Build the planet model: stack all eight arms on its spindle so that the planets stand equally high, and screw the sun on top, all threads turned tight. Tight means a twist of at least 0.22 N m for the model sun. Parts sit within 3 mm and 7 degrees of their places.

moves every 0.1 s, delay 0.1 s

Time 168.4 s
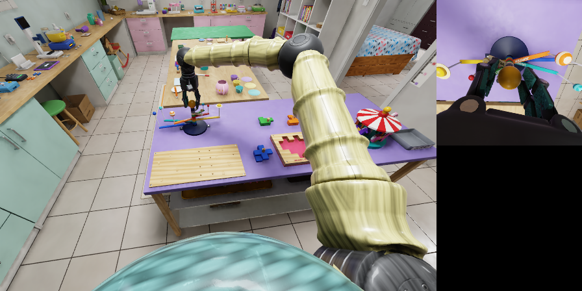C547 R465623449500600500400500493050e558541377

hold
hold
R499499499500500500500
hold
hold
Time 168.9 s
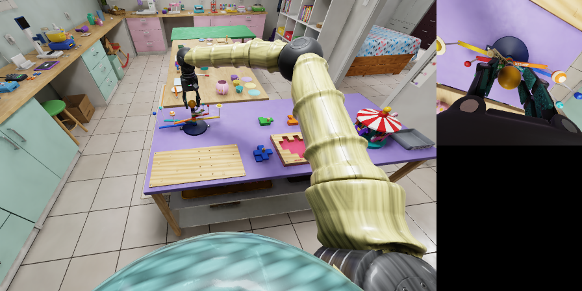C547 R465623449500600500403500475050e558542377

R500499500500509500486
R500499500500520500500
R500499500500534500500e498495499
R500500500500546500500
R500500500500552500500e496491498
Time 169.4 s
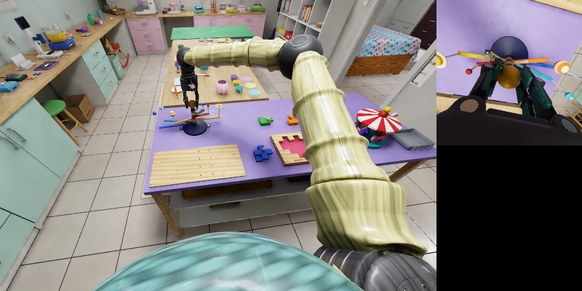C547 R465623449500600500401500512040e557539377

R500500500500553500494
R501500500500553499500e495490497
R501500499500553499500
R501500499500553499500e494489497
R501500499500552500500
